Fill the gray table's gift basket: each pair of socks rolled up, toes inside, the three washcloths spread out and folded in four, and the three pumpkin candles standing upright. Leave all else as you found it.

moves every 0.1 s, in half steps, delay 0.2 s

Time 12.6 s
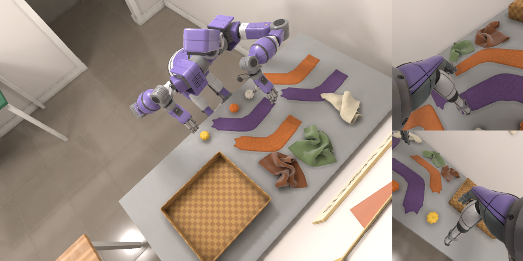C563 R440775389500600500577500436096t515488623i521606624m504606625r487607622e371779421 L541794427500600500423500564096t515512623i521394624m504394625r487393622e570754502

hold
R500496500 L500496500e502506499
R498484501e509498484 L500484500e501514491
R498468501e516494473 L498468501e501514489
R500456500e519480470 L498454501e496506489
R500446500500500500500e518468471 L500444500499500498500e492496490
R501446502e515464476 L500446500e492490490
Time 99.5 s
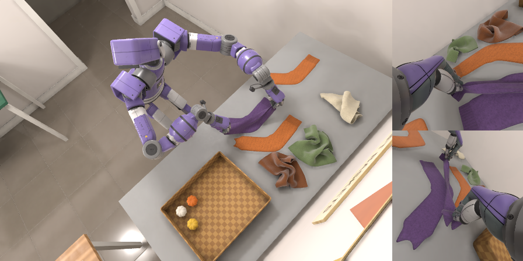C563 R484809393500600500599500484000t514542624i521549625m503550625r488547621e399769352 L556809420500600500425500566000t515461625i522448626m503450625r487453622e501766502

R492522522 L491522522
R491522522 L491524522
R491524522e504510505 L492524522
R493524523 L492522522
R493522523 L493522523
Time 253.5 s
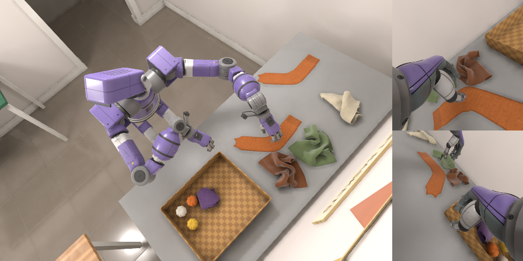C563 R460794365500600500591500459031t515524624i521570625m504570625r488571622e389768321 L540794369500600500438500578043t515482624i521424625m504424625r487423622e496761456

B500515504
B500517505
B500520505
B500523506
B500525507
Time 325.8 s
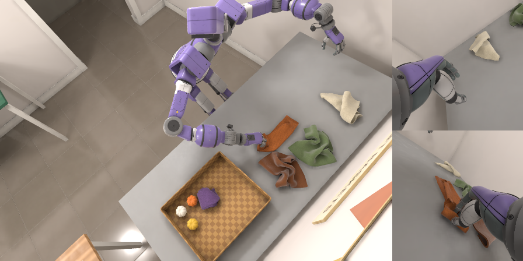C563 R531826374532595502595468507008t515533625i521557627m503555626r487551622e425760377 L640794490500600500427500569052t514487624i521420625m504420626r487419622e574759562

Rt501510497i499493498m501496498
Rt501514495i499490496m500494497
Rt502518493i499486495m500492497
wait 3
R503496503501496515500
R509488503499496530500
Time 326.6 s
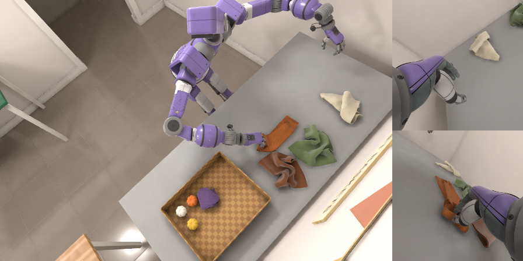C563 R531825374532595502595468507001t515537625i522554626m504552626r487548621e425760377 L639794490500600500427500569052t514487624i521420625m504420626r487419622e574759562

R513482502498496537500
R515478499496496537500
R515474501496494537500
R518472504496492537500
R521474506495490535500
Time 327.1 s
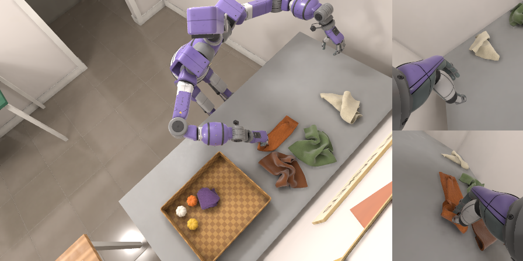C563 R533822374506600501599494511000t515537625i522553626m504551626r487547621e432760375 L640794490500600500427500569052t514487624i521420625m504420626r487419622e574759562

R523476507494488534500
R526478508493486534500
R527482510492484532500e586490498
R529486511491484530500e585488503
R531488511491482530500e594490509
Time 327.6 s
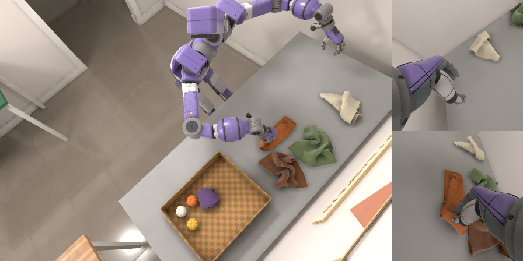C563 R537816376476597495595525520000t515537625i522553626m504551626r487547621e451761372 L640794490500600500427500569052t514487624i521420625m504420626r487419622e574759562

R534492512491482530500e589490514
R534496512490480527500
R534500514489480525500
R532504514490480520500
R532508514493482517500t501517494
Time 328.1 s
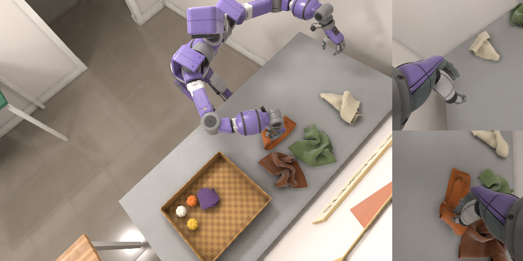C563 R545813378453587482580550532000t515537625i522553626m504551626r487547621e473758375 L640794490500600500427500569052t514487624i521420625m504420626r487419622e574759562

R530514513492482515500
R529516511493484511500
R525520511494488508500
R522524509497492505500
R517528507499494503500
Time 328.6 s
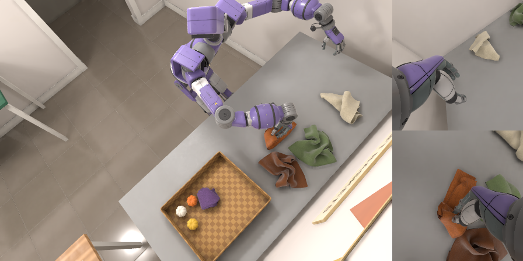C563 R552816381446578469567563540000t515537625i522553626m504550626r487547621e489758382 L640794490500600500427500569052t514487624i521420625m504420626r487419622e574759562

R514530504
R509530503
R505518503
R503508501
hold
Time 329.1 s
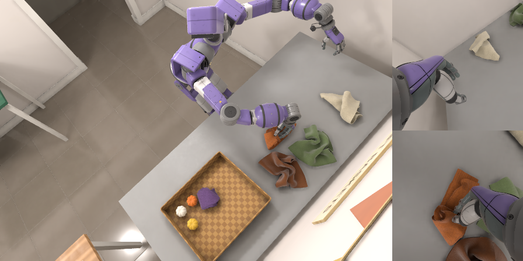C563 R556823382445577466564564541000t515537625i522553626m504550625r487547621e495761386 L640794490500600500427500569052t514487624i521420625m504420626r487419622e574759562

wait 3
R507498508503488495500i498490496
R513496514505478490500t501513495i499493497m501498498r500502500
R511496513511482482500t500505498i499500499m500504499r500508501
R506498504518492477500t500502499i500502499m500505500r500508500
R500498500523496473500t499495500i500507499m500509500r500511500
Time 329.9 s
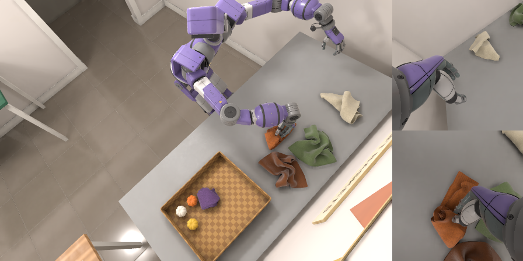C563 R558823384451579463563561547000t515537625i521553626m504550625r487548621e495762386 L640794490500600500427500569052t514487624i521420625m504420626r487419622e574759562

R501498502523496473500t500498500i500504499m500505500r500505500
R501498502523496473500t500493500i500508500m500507500r500507500e451510479
R501498502521498474500t500497500i500503500m500503500r500503500
R500496500518500477500t500494500i500505500m500505500r500506500
R500496500516502480500t500498500i500502500m500502500r500503500
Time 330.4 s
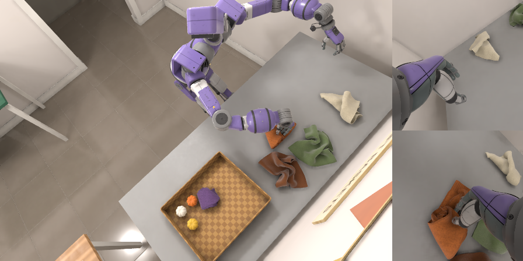C563 R559823386472593477571536560011t515534624i521561625m504560625r487560622e484765381 L639794490500600500427500569052t514487624i521420625m504420626r487419622e574759562

R502496499515502482500t500495500i500505500m500505500r500505500
R502496499515502482500t500497500i500502500m500503500r500503500
R502494499515502482500t500495500i500505500m500505500r500505500
R500494500515504482500t500498500i500502500m500502500r500503500
R499488498515506482500t500496500i500504500m500504500r500504500
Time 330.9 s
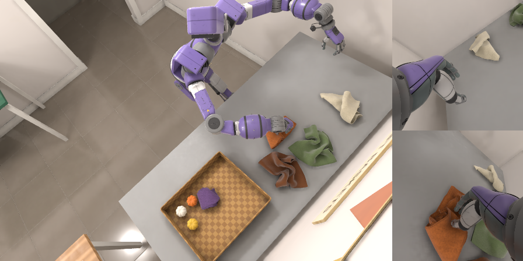C563 R560822386490599491577514563025t515527624i521567625m504567625r487567621e475768378 L640794490500600500427500569052t514487624i521420625m504420626r487419622e574759562

R497480497514508480500
R494470496514512480500t500496500i500503500m500503500r500503500
R490462491513516483500i500502500m500502500
R480468484510520486500i500502500m500502500r500502500
R465482478507524489500t500498500i500502500m500502500r500502500
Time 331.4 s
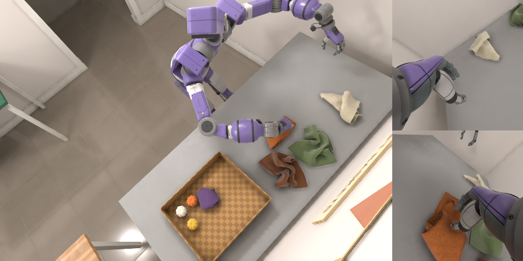C563 R560817386507600504581492558034t515522624i521572625m504572625r487572622e467770376 L640794490500600500427500569052t514487624i521420625m504420626r487419622e574759562

R455494473504526492500
R452498470503526495500i500501500m500502500r500501500e430482492
R449502469503526495500m500501500r500501500e429476495
R452502470503524495500t501499500i500501500m500501500e432480500
R460510475504518492500
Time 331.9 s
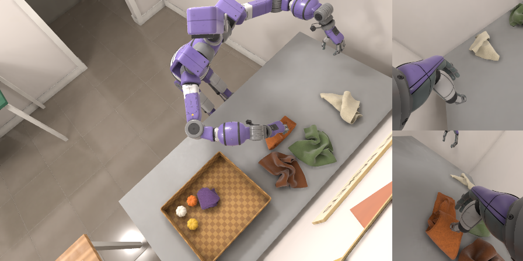C563 R552812380517598506590482539040t514520624i521574625m504574625r487575622e450768374 L639794490500600500427500569052t514487624i521420625m504420626r487419622e574759562

R471518484504512492500t500498500i500501500m500501500r500501500
R485526492505506490500t500499500
R491528497502502489500
R495520497501500491500
hold
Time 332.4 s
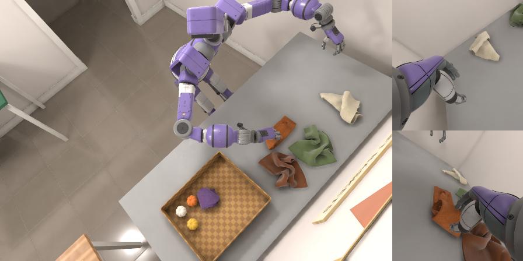C563 R543815375525597506593474525043t515518624i521575625m504576625r487576622e437766375 L640794490500600500427500569052t514487624i521420625m504420626r487420622e574759562

hold
hold
R502514499501502502500t500499500i500501500m500501500r500501500
R501526497501504502500t500498500i500502500m500502500r500502500
R501532496499506504500i500502500
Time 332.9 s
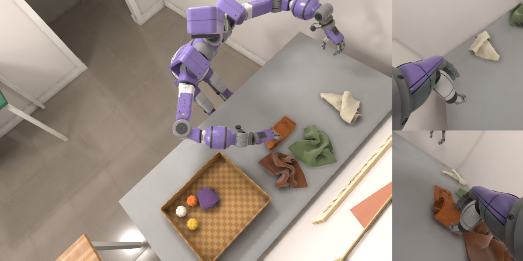C563 R543818374528596507592471525043t515518624i521575625m504576625r487576622e436767376 L640794490500600500427500569052t514487624i521420625m504420626r487419622e574759562

R503528495499506504500t500500501i500500501m500499500r501500500
R503522497t500501500i500499500m500499500r500499500
R501514497500502500500t500503500i500498500m500498500r500497500
R502508499t500504499i500498500m500499500r500494500
Rt500508499i500496500m500498500
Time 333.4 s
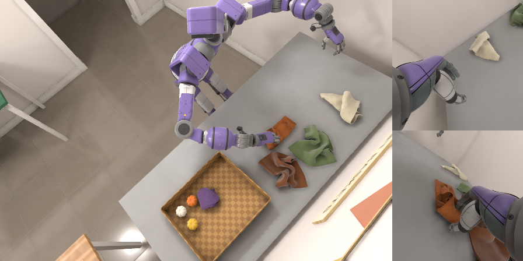C563 R543825373526596506594473521044t515517625i521576625m504577625r488577622e438770376 L640794490500600500427500569052t514487624i521420625m504420626r487419622e574759562

R504504501t500503500i500496500m500496500r500497500
Rt500502500i500498500m500499500r500497500
R504504501t500507499i499495499m500497500r500497500
Rt501513497i499492498m500496499r500497500
R503504501501500497500t501512497r500498500
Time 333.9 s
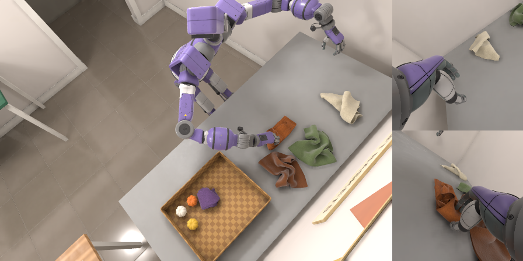C563 R544825373527596506594473521035t515523624i521573625m504574625r488570622e438770376 L640794490500600500427500569052t514487624i521420625m504420626r487419622e574759562

Rt501509498i500494499m500496499r500497500
R500502500501500496500i500496500m500497500
R502502499501500496500i500496500m500497500r500497500
R502502499501500496500t500503499i500496499m500497500r500497500
R502502499503500495500t500504499i500495499m500497500r500497500
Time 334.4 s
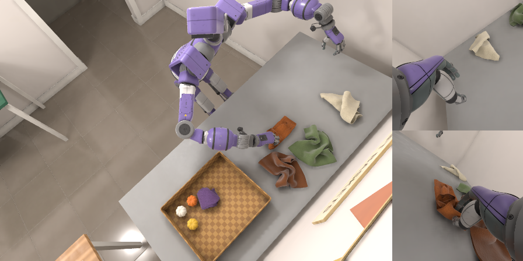C563 R545826374529595507593470521015t516537621i521565624m504568624r488566621e438771376 L640794490500600500427500569052t514487624i521420625m504420626r487419622e574759562

R500502500502500493500
Rm500498500
R499502498501502496500t500504500i500496500m500498500r500498500
R502502499503500495500
R502502499502500493500t501504499i500495499m500498500r500498500
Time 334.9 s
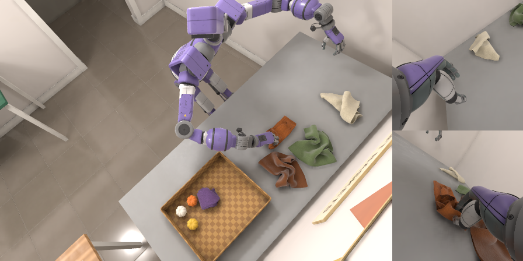C563 R545826374533594507592466520010t516538621i521562624m504564624r488563622e437772377 L639794490500600500427500569052t514487624i521420625m504420626r487419622e574759562

Rt501505499i500495499m500497500r500497500
R500502500i500495499
Rt500506499i500495499
Ri500494499m500498500r500498500
Rt501507498m500497500
Ri499493498r500498500
Rt501508497i499493498m500497499r500498500
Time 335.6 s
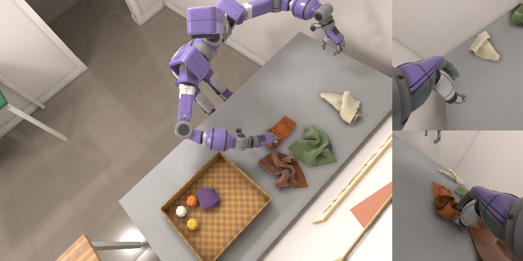C563 R545826374537593508591462520006t516540622i521560625m504561624r488559622e436773378 L639794490500600500427500569052t514487624i521420625m504420626r487419622e574759562

Rm500497499r500498500
R502502499i500493498
R505494503498498511500
R508486506494494525500
R510478505492494532500
R510478505491496535500
R510478505490494533500i500493498e551476487
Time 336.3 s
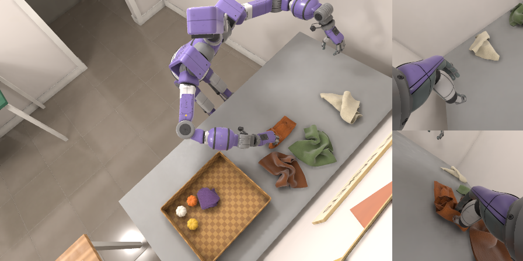C563 R546824374526596506594473523005t516540623i521559625m504559624r488556622e439771376 L639794490500600500427500569052t514487624i521420625m504420626r487419622e574759562

R513478506490492533500r500499500
R515476508489490531500
R516476511489488531500m500498499
R516478511491486530500t500509497
R517478513491486528500
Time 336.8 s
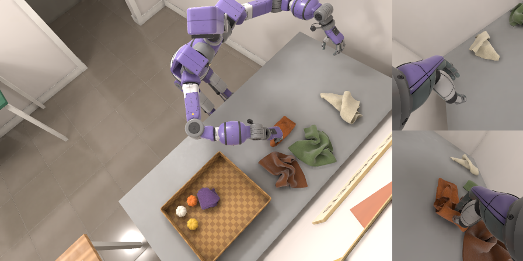C563 R548818376497600498595503530005t516539623i521559625m504559624r488556622e452766373 L640794490500600500427500569052t514487624i521420625m504420626r487419622e574759562

R518482515488484527500
R518486517486480526500i499493498m500498500
R521488518486478526500
R521490518487480523500r500499500
R522492520487480523500t501510497m500497499
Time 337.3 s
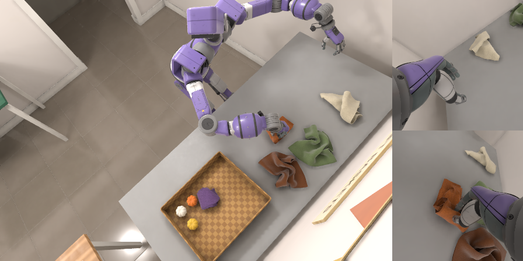C563 R552814379474595486585530542004t516539623i521559625m504559624r488556622e470762375 L640794490500600500427500569052t514487624i521420625m504420626r487419622e574759562

R522492520487478523500
R522494522486476522500r500499499
R522500522485474518500t500511496i500492497
R523504524484472516500r500499500
R523506524486474515500
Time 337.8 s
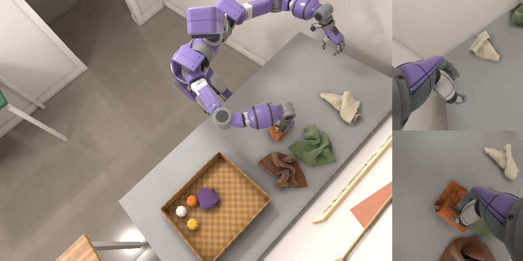C563 R557812384460586468568551553004t516539623i521558625m504558624r488555622e487758381 L640794490500600500427500569052t514487624i521420625m504420626r487419622e574759562

R523510524487476513500
R520514523491478510500
R519516519492482507500
R519520519493484504500
R516524516495490504500
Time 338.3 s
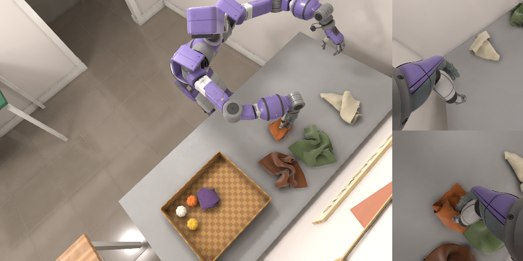C563 R562814389459577450549564559004t517539623i521558625m504558624r488554622e499758388 L640794490500600500427500569052t514487624i521420625m504420626r487419622e574759562

R510526509498494501500e515504512
R507530508
R506528506
R506518504
Ri499493498
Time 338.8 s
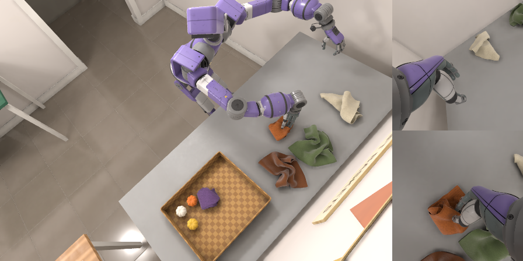C563 R565820392461575446544567560004t517539623i521558625m504558624r488554622e504759393 L639794490500600500427500569052t514487624i521420625m504420626r487419622e574759562

R500500500
hold
hold
hold
hold
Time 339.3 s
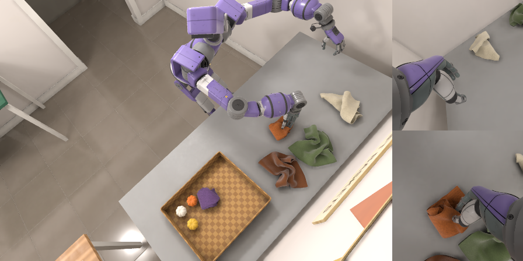C563 R566822392462575446544566560004t516539623i521558625m504558624r488554622e505760394 L640794490500600500427500569052t514487624i521420625m504420626r487419622e574759562

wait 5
R511502507501502502500
R522502516
R523502520502500499500m501497499
R518500515505500496500
R510500509508500493500t500507498i500494498m500498500r500501500
R506500504513500489500t499500500i500499500m500501501r500504500
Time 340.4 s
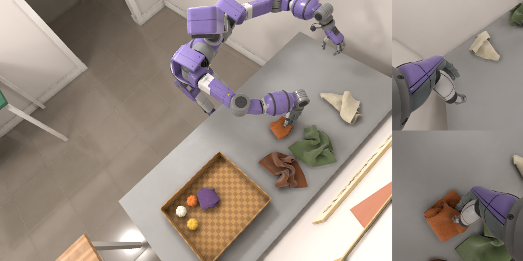C563 R570822395461575447544566561004t516539623i521558625m504558624r488554622e508761397 L640794490500600500427500569052t514487624i521420625m504420626r487419622e574759562

R501498502520502485500t499495501i500502500m500503501r500506500
R501496502525502481500t499494501i500503500m500503500r500506500
R501498502529504480500t499492501i500505500m500505500r500506500
R503498501529504480500t499496500i500502500m500502500r500502500
R500498500528504478500t500495500i500504500m500504500r500504500
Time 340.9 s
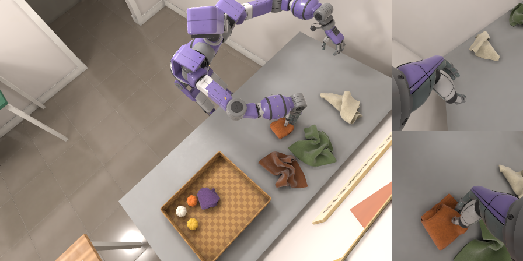C563 R571822397471587461552549570012t516534624i521561625m504561625r488561622e503762393 L640794490500600500427500569052t514487624i521420625m504420626r487419622e574759562

R500496500528504478500t500499500i500501500m500502500r500502500
R500496500526504478500t500496500i500505500m500505500r500505500
R502494499525502481500t500498500i500502500m500502500r500502500
R502492499523502482500t500495500i500505500m500505500r500505500e470512485
R500492500523504482500t500498500i500502500m500502500r500502500
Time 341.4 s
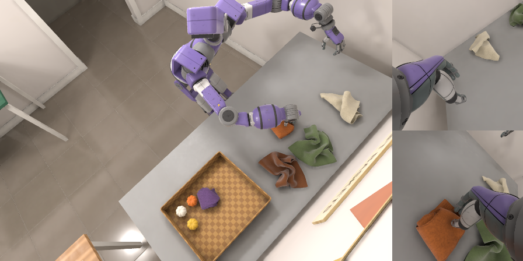C563 R572821398488598485561520576024t515527625i521566625m504566625r487566622e493768387 L639794490500600500427500569052t514487624i521420625m504420626r487419622e574759562

R499486498523506482500t500495500i500505500m500505500r500506500
R499478496521508482500t500498500i500502500m500501500r500502500
R498466494518510483500t500495500i500505500m500505500r500505500
R493460492514514487500t500498500i500501500m500502500r500501500
R479468482509520490500t500496500i500503500m500504500r500503499
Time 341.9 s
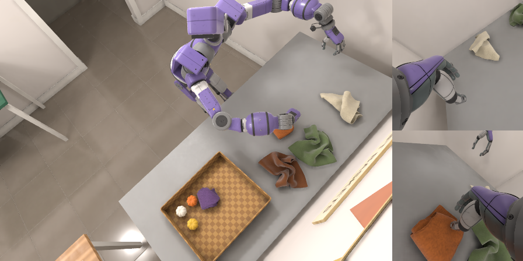C563 R573817398504600505566494575033t515523625i521571625m504571625r487572622e485771384 L640794490500600500427500569052t514487624i521420625m504420626r487419622e574759562

R465484472506524494500t500498500m500501500
R456494462504526494500t500498500i500503500m500502500r500502500
R453500461504526494500t500498500r500502500
R453500461505526496500e427494483
R453504461505524496500m500501500e430490486
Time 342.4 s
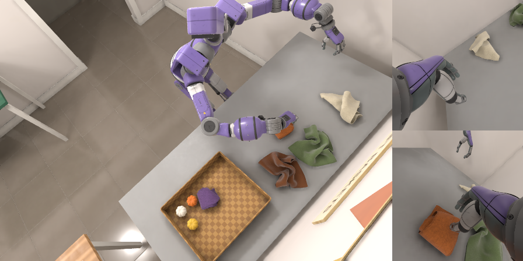C563 R566811392513599510579484560041t515519625i521575625m504575625r487576622e471773378 L639794490500600500427500569052t514487624i521420625m504420626r487419622e574759562

R463510470504518494500
R475520481506510492500i500501500m500501500r500501500
R484528491505504490500
R489530493505502490500
R494520496
